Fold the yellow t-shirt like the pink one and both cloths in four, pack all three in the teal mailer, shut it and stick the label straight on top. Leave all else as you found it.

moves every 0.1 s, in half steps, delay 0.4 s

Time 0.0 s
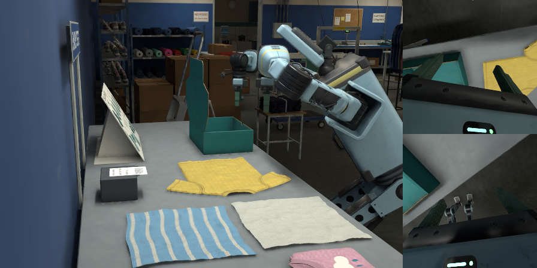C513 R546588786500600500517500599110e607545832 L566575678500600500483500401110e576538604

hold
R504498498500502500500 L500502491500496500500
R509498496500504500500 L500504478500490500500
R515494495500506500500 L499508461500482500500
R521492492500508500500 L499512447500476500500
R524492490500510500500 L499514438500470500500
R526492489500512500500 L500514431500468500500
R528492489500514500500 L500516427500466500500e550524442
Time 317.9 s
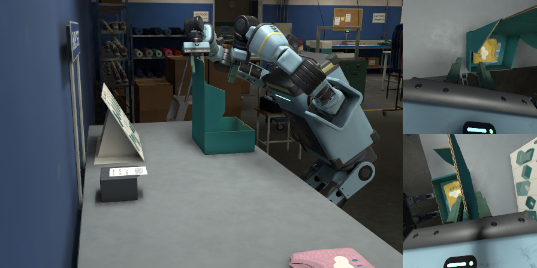C513 R496542708508590458402500482020e529534785 L529544667475595519500481598034e590535614

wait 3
R502500499500500504500
R503500501499500512500
R504500503497498517500
R505500502494498521500
R505502502494500525500
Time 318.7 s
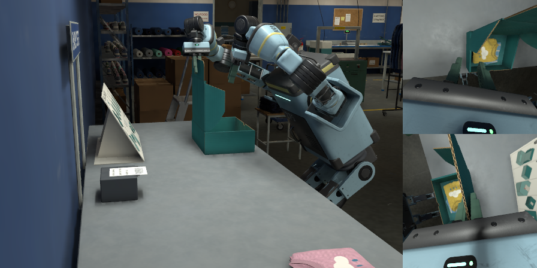C513 R496542708507590458402499482006e529534785 L529544667475595519500481598034e590535614

R505502502495500527500e495498540
R505502502495500527500
R504502500495500527500
R504502500494500528500
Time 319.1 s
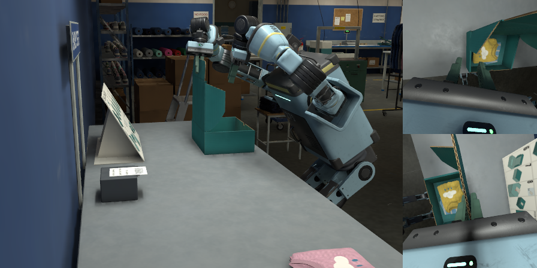C513 R497542708495590456403486481007e527535790 L529544667475595519500481598034e590535614

R504502500494500529500
R504504500494500529500
R503504501494500529500
R503506501494500529500
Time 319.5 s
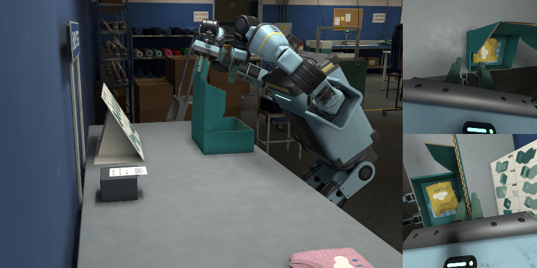C513 R498542709478585453408466482008e526535798 L529544667475595519500481598034e590535614

R503506501494500528500
R503506501494500528500e502500528
R502506499494500529500
R502506499494500529500
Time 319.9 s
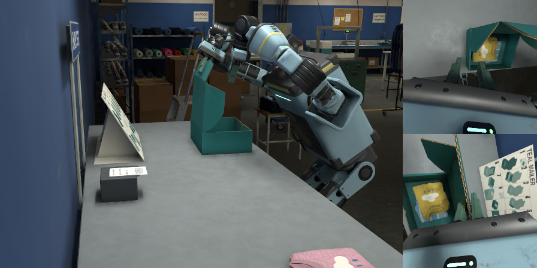C513 R500542709461577449417447483008e526536804 L529544667475595519500481598034e590535614

R502508499493500530500
R500508500493500530500
R500508500494500528500
R498508501494502528500
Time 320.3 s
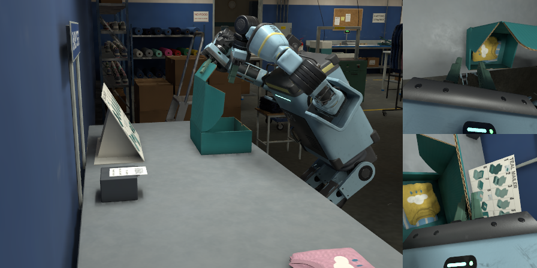C513 R501543709446565446430430485008e526537810 L529544667475595519500481598034e590535614

R498508501494502528500
R500510500494500529500
R500510500494500529500
R498508501494500528500e498510505
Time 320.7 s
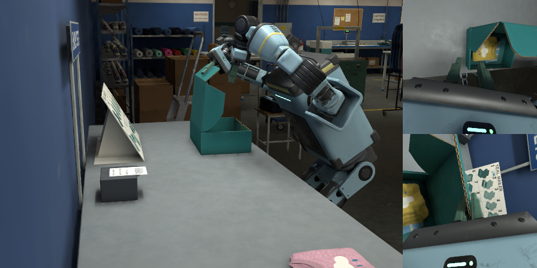C513 R502544709434550443446416489007e526538813 L529544667475595519500481598034e590535614

R498508501494502528500
R498508501494502528500
R498508501495500527500
R496508500495500527500
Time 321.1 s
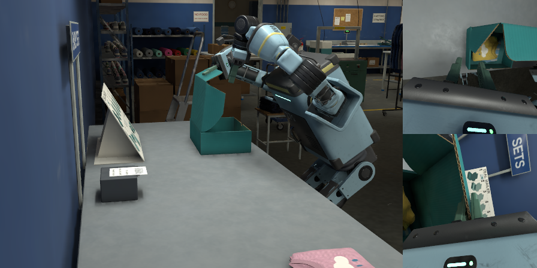C513 R502545709425532442465406493007e525541815 L529544667475595519500481598034e590535614

R496510500494500528500
R497510499494500528500
R498508501494502523500
R498506501495502518500e496512497
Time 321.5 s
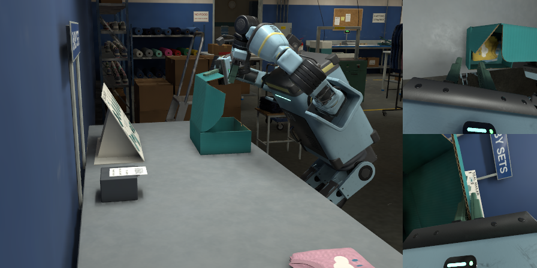C513 R502546709421514441485401496007e525544816 L529544667475595519500481598034e590535614

R497506499498500514500
hold
hold
R496502500498502501500
